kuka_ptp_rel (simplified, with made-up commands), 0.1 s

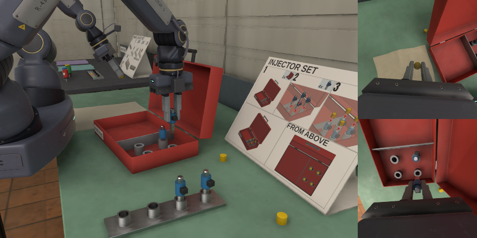R joints -2 46 23 98 -44 56 -61, 469 -78 124, 0 0 -100, 93 36 0, 21. L joints 4 -10 -23 143 -16 12 -24, 322 309 185, 50 -5 -87, -10 -100 0, 18. Torso joints 568. Base. Camera 364 -840 382, 15 93 -33, 99 -17 -1

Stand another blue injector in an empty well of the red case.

R: PTP_REL {A1 -0.07, A2 1.49, A3 -0.89, A4 0.07, A5 -1.04, A6 -1.58, A7 0.71}
R: GRIP(10.6)
L: GRIP(9.9)
